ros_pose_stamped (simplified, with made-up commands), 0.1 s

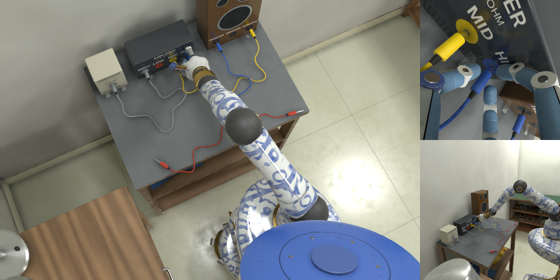R 735 120 59, 78 0 -63, 32 -86 39, 24, tips 0 -22 147, 16 9 146, -18 11 146. Base. Camera -1 332 1570, 27 -11 -96, -36 -93 0
pose: {position: {x: 0.7346, y: 0.1201, z: 0.0594}, orientation: {x: 0.871, y: 0.236, z: 0.416, w: 0.113}}
gripper: {position: 0.0242}
thumb: {thumb_x: 0.0000, thumb_y: -0.0216, thumb_z: 0.1467}
index: {index_x: 0.0156, index_y: 0.0090, index_z: 0.1456}
middle: {middle_x: -0.0178, middle_y: 0.0105, middle_z: 0.1465}
base: {forward: 0.0000, left: 0.0000, turn_left: 0.000}

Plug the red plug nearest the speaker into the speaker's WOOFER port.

pose: {position: {x: 0.7320, y: 0.1186, z: 0.0681}, orientation: {x: 0.871, y: 0.236, z: 0.415, w: 0.113}}
gripper: {position: 0.0282}
thumb: {thumb_x: 0.0000, thumb_y: -0.0215, thumb_z: 0.1466}
index: {index_x: 0.0216, index_y: 0.0120, index_z: 0.1476}
middle: {middle_x: -0.0187, middle_y: 0.0111, middle_z: 0.1463}
base: {forward: 0.0001, left: 0.0000, turn_left: 0.000}
